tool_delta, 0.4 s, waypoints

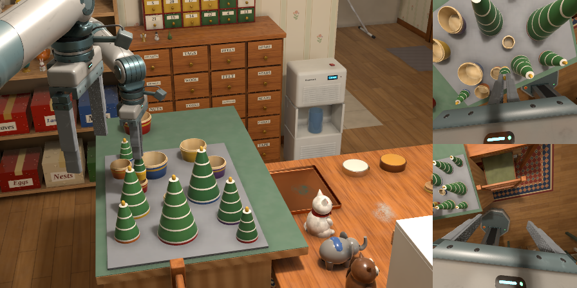R -240 468 886, 0 100 0, -14 0 -99, 128. L -249 788 1440, -1 100 0, -14 0 -99, 8. Base. Camera 947, -1 47 88, 100 3 0

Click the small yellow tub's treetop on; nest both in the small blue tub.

R500501500500500500500 L589526522500501500492 B500500500
